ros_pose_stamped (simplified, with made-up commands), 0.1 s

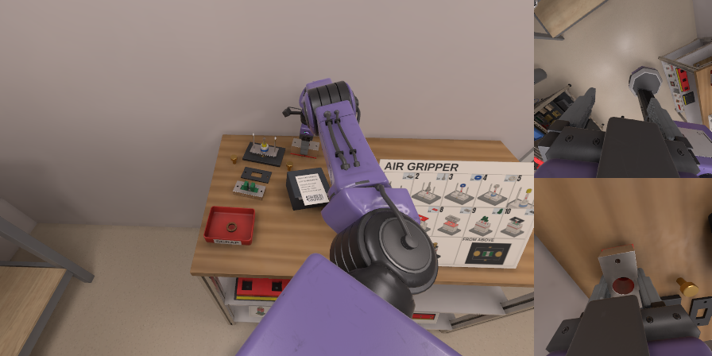R 437 -702 29, 0 0 -100, -42 91 0, 48. L 403 426 509, 0 0 -100, 0 -100 0, 94. Base. Head -50 49. Camera 100 -60 670, 41 -50 -76, -77 -64 0
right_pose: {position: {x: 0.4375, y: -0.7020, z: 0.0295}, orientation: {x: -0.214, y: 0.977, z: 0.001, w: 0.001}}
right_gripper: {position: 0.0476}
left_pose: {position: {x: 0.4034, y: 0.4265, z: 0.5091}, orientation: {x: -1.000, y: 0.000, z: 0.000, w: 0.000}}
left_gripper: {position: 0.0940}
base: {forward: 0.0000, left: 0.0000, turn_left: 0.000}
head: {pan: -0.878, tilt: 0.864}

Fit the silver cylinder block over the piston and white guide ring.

right_pose: {position: {x: 0.4376, y: -0.7022, z: 0.0462}, orientation: {x: -0.214, y: 0.977, z: 0.001, w: 0.002}}
right_gripper: {position: 0.0375}
left_pose: {position: {x: 0.4031, y: 0.4268, z: 0.5091}, orientation: {x: -1.000, y: 0.000, z: 0.000, w: 0.000}}
head: {pan: -0.875, tilt: 0.864}
